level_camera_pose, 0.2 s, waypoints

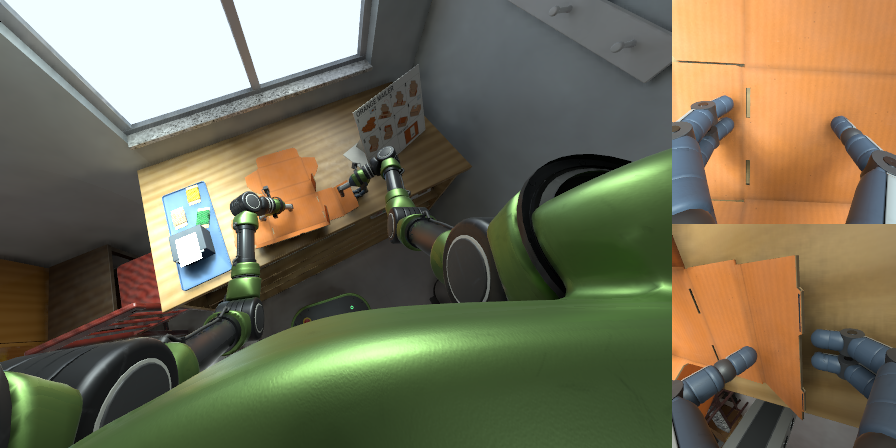R 53 851 519, -38 91 -14, 86 41 32, 47, tips 0 -33 129, 12 31 131, -12 32 130. L -249 846 433, -12 95 28, 95 3 31, 97, tips 0 56 145, 12 -57 147, -12 -58 146. Base. Camera 1646, 0 91 41, 100 0 0
R513713380462591486586541532047t500500500i500500500m500500500 L438711358488595528595503531097t500500500i500500500m500500500 B500500500

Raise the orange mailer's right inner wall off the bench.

R506710377457589484583546531047 L438714358486595526595506530099t500503500m500502500
